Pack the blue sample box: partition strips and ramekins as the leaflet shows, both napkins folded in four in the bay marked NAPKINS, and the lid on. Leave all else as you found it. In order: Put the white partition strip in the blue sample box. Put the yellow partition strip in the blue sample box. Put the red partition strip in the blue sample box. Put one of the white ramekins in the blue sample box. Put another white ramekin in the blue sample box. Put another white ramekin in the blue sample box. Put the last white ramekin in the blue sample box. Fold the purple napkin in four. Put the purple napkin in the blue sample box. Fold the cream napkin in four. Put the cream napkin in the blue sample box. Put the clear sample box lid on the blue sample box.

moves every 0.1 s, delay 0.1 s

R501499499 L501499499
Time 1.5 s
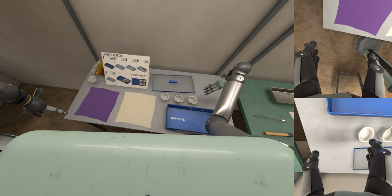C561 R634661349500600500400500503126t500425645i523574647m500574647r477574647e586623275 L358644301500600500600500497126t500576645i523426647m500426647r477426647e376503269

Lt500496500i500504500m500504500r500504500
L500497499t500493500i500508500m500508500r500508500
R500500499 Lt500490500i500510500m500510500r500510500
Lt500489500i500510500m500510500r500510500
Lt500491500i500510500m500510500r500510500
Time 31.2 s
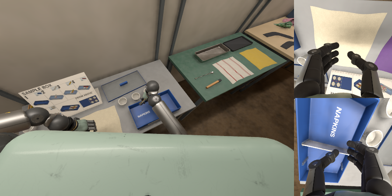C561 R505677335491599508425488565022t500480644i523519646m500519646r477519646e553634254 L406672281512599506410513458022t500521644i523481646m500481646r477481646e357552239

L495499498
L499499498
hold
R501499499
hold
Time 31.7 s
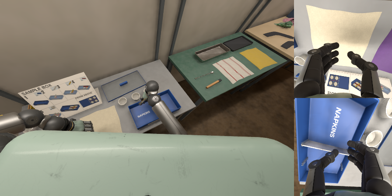C561 R505676335491599508425488565023t500479645i523520646m500520646r477520646e552634254 L403672280511599506410513458022t500521644i523481646m500481646r477481646e357551233

hold
R502499499 L503499499
L504499499
R502499498
hold
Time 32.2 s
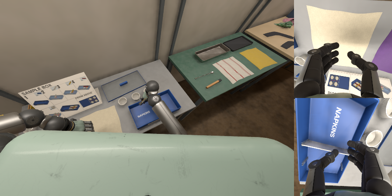C561 R505676335491599508425488565023t500479645i523520646m500520646r477520646e552634253 L404672280511599506410513458022t500521644i523481646m500481646r477481646e357551234

R501499499
hold
B500501501
B502504506
B505510515
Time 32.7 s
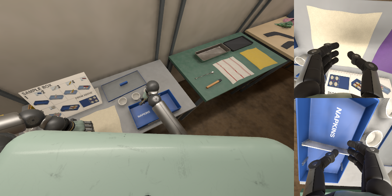C561 R505676335491599508425488565023t500479645i523520646m500520646r477520646e552634253 L404672280511599506410513458022t500521644i523481646m500481646r477481646e356551234

B507517525
B509523533
B512528541
B514534549
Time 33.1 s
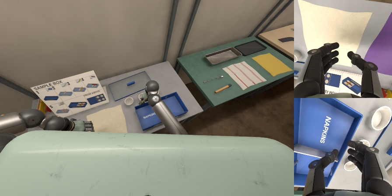C561 R504676335491599508425488565023t500479645i523520646m500520646r477520646e553634252 L403672280511599506410513458022t500521644i523481646m500481646r477481646e357551236

B515538556
B517543563
B518546568
B519550574
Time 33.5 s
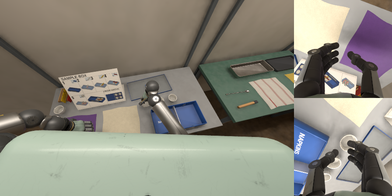C561 R505676335491599508425488565023t500479645i523520646m500520646r477520646e555634251 L403672280511599506410513458022t500521644i523481646m500481646r477481646e359551236

B520552577
B520553578
B520556581
B521556582
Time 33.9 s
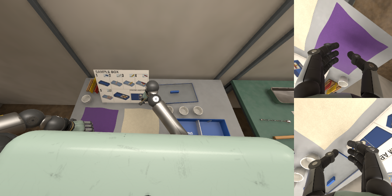C561 R505676334491599508424488565023t500479645i523520646m500520646r477520646e556634250 L404672279511599506410513458022t500521644i523481646m500481646r477481646e360551236

B521556582
B520554579
B520554578
B519551574
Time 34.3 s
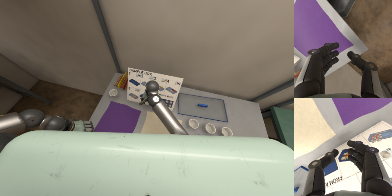C561 R505676334491599508425488565023t500479645i523520646m500520646r477520646e556634250 L404672279511599506410513458022t500521644i523481646m500481646r477481646e360551236

B518548571
B517545566
B516540559
B515536552
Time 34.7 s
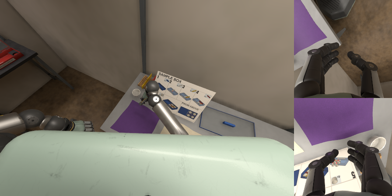C561 R505676334491599508424488565023t500479645i523520646m500520646r477520646e556634251 L404672280512599506410513458022t500521644i523481646m500481646r477481646e360551235

B512529544
B510524536
B508518528
B506513519
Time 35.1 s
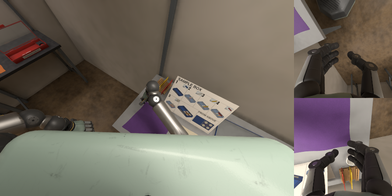C561 R506676334491599508424488565023t500479645i523520646m500520646r477520646e555634252 L405672280512599506410513458022t500521644i523481646m500481646r477481646e359551234

B503507511
hold
hold
hold
